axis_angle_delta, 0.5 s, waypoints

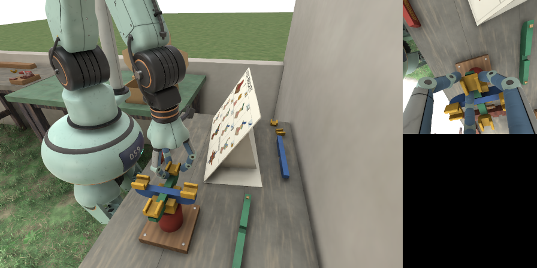R 304 -142 163, -1 1 -100, 68 -73 -1, 37, tips 0 -26 147, 23 13 147, -23 13 146. Base. Camera 477 -486 527, -22 79 -57, 97 25 -3

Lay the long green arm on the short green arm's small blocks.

position: 0.0 0.0 0.1; gripper: 4.7; thumb: 0.0 -0.6 0.0; index: 0.5 0.3 0.0; middle: -0.5 0.2 0.0
base: 0.0 0.0 0.0
